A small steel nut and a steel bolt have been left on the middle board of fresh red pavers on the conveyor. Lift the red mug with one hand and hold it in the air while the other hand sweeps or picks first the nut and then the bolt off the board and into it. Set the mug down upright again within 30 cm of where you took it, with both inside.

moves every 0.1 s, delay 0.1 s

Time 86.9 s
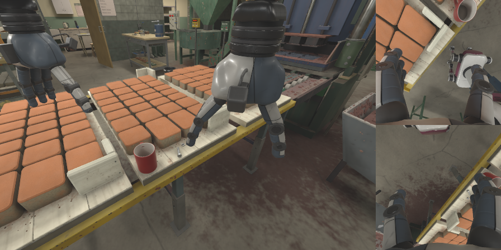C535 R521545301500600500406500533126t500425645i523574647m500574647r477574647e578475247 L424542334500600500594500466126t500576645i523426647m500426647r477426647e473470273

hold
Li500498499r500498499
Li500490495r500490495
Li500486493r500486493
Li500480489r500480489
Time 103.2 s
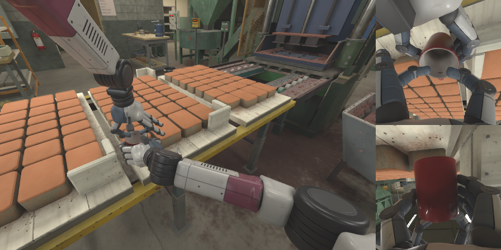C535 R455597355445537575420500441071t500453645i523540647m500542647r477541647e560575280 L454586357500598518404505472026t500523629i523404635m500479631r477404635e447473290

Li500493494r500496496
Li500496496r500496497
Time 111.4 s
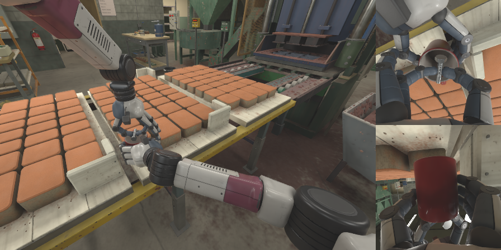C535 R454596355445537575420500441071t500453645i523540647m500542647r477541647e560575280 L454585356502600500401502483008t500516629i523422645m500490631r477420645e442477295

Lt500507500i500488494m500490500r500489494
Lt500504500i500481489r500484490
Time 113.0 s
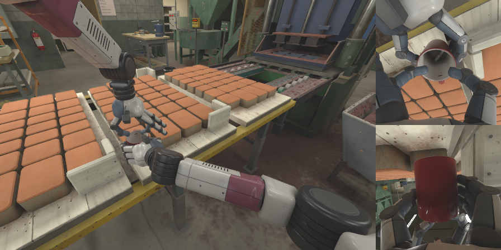C535 R457597356445537575420500441071t500453645i523540647m500542647r477541647e562574279 L455583356502600500401502483042t500530629i523398629m500471631r477397629e442476294

R520513512 L504474507500500501500
R514523508 L506471514
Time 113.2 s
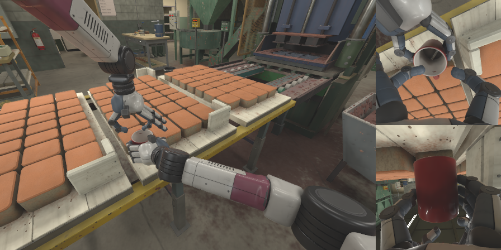C535 R461599359445537575420500441071t500453645i523540647m500542647r477541647e564575279 L455578358501600500401501483047t500533629i523398629m500468631r477397629e443475293

R506526503 L507473519
R502522501 L507477520500500501500
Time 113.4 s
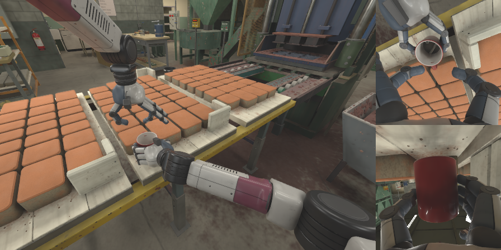C535 R463605360445537575420500441071t500453645i523540647m500542647r477541647e564578278 L457572361501600500401501483048t500534629i523398629m500468631r477397629e444475293

R500515500 L506484516
R500510499 L505490510
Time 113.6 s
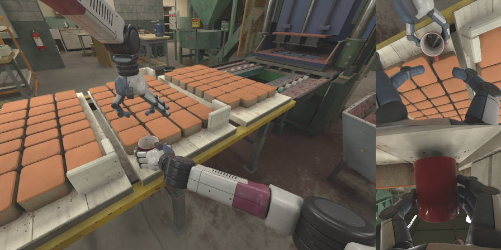C535 R463609360445537575420500441071t500453645i523540647m500542647r477541647e564581277 L458568365500600500401500483048t500534629i523398629m500468631r477397629e445476294

R500505500 L503495505
R500502500 L501497502
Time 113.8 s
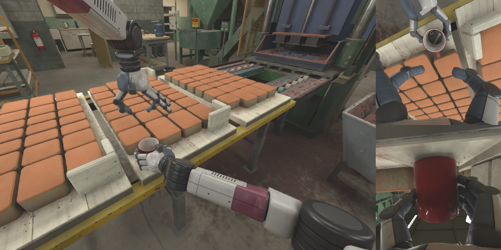C535 R463610360445537575420500441071t500453645i523540647m500542647r477541647e564582276 L459567366500600500401500483048t500534629i523398629m500468631r477397629e445477294

hold
hold
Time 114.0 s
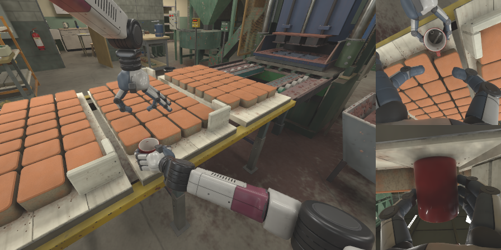C535 R463610360445537575420500441071t500453645i523540647m500542647r477541647e563582276 L459567367500600500401500483048t500534629i523398629m500468631r477397629e445477295

hold
Rt500518499i500491499m500491499r500491499
Rt500501500i500500501m500500501r500500501 L500500500
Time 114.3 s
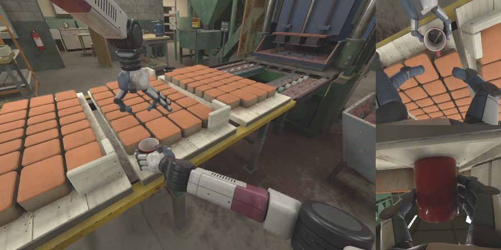C535 R463610360445537575420500441071t500453645i523540647m500542647r477541647e563582276 L459567367500600500401500483048t500534629i523398629m500468631r477397629e445477295

Rt500498500i500502500m500502500r500502500
Rt500498500i500503500m500503500r500503500
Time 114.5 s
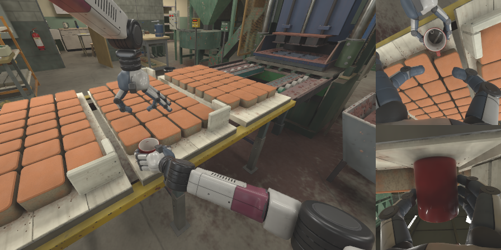C535 R463610360445537575420500441075t500451645i523542647m500543647r477542647e563582276 L459567367500600500401500483048t500534629i523398629m500468631r477397629e445477295

Rt500497500i500503500m500503500r500503500
Rt500493500i500510500m500508500r500509500
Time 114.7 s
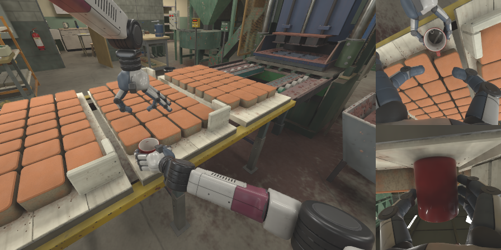C535 R463610360445537575420500441076t500450645i523543647m500544647r477543647e563582276 L459567367500600500401500483048t500534629i523398629m500468631r477397629e445477295

Rt500491500i500511500m500509500r500510500
Rt500494500
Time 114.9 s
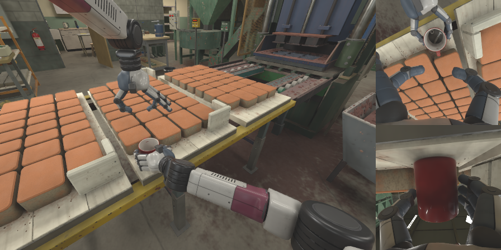C535 R463610360445537575420500441086t500446645i523550647m500550647r477550647e564582276 L459567367500600500401500483048t500534629i523398629m500468631r477397629e445477295

Rt500498500
Rt500501500
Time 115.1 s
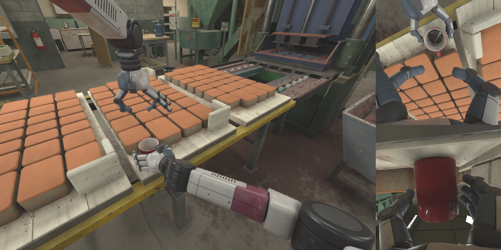C535 R463610360445537575420500441091t500444645i523554647m500553647r477553647e563582276 L459567367500600500401500483048t500534629i523398629m500468631r477397629e445477295

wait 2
R502499497t500494500i500506500m500507500r500507500
R506496492
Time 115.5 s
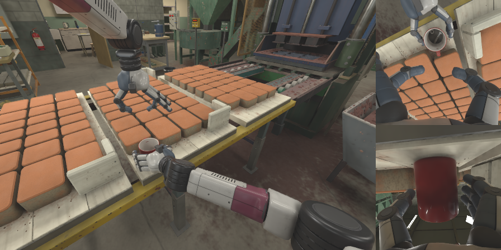C535 R463610360445537575420500441093t500444645i523555647m500555647r477555647e564582276 L459567367500600500401500483048t500534629i523398629m500468631r477397629e445477295

R513492484
R520487475
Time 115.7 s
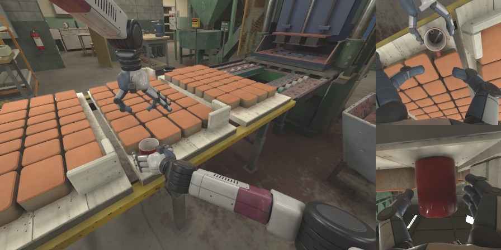C535 R466608357445537575420500441102t500440645i523559647m500559647r477559647e568582275 L459567367500600500401500483048t500534629i523398629m500468631r477397629e445477295

R523484469e535497493
R524484467
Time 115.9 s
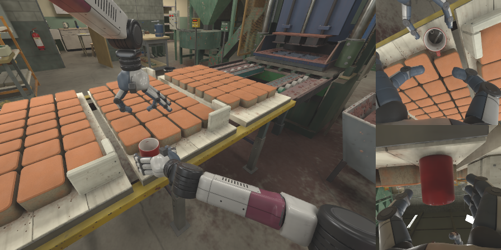C535 R470605350445537575419500441103t500439645i523559647m500560647r477560647e575582274 L459567367500600500401500483048t500534629i523398629m500468631r477397629e445477295

R521486471
R516490479
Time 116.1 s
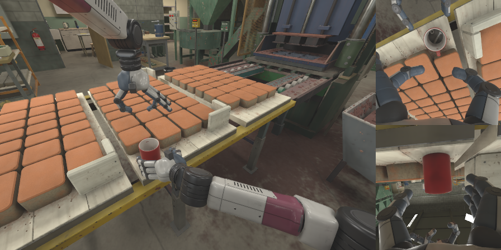C535 R475602344445537575419500441103t500439645i523559647m500560647r477560647e582582272 L459567367500600500401500483048t500534629i523398629m500468631r477397629e445477295

R509494488
R504498495
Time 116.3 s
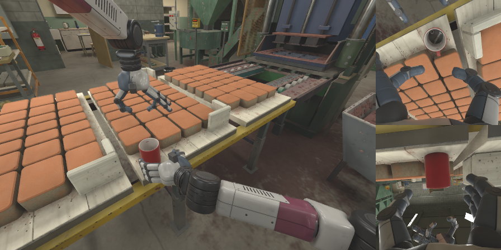C535 R477601341445537575419500441103t500439645i523559647m500560647r477560647e585582271 L459567367500600500401500483048t500534629i523398629m500468631r477397629e445477295

hold
hold
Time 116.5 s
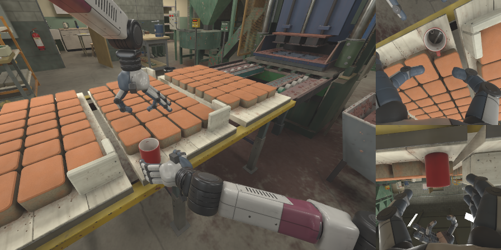C535 R478600341445537575420500441103t500439645i523559647m500560647r477560647e585582271 L459567367500600500401500483048t500534629i523398629m500468631r477397629e445477295

hold
hold
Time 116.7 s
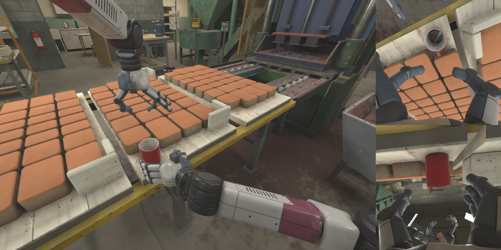C535 R478601341445537575420500441103t500439645i523559647m500560647r477560647e585582271 L459567367500600500401500483048t500534629i523398629m500468631r477397629e445477295

hold
hold
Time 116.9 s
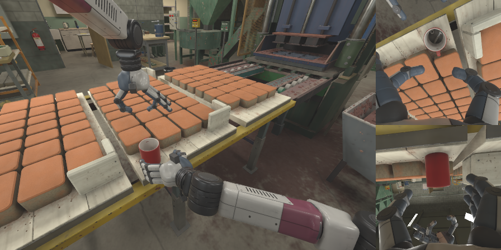C535 R478601341445537575420500441103t500439645i523559647m500560647r477560647e585582271 L459567367500600500401500483048t500534629i523398629m500468631r477397629e445477295

hold
hold
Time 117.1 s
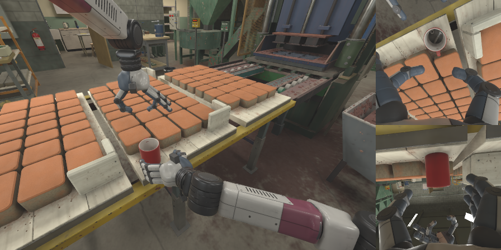C535 R478601341445537575420500441103t500439645i523559647m500560647r477560647e585582271 L459567367500600500401500483048t500534629i523398629m500468631r477397629e445477295

done
